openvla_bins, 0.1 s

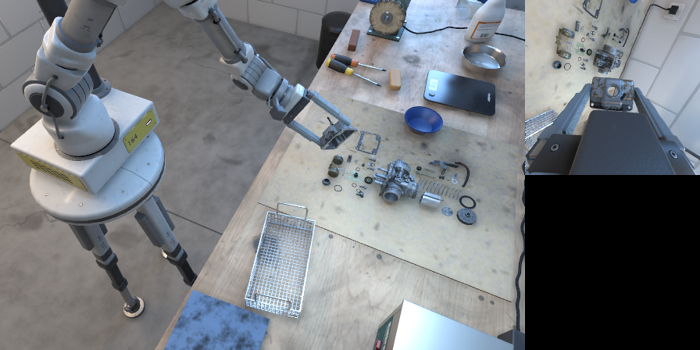R 167 -101 840, 82 51 25, 54 -54 -65, 74. Camera 1699, 0 -60 -80

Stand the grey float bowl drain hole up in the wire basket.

123 135 121 140 134 132 204
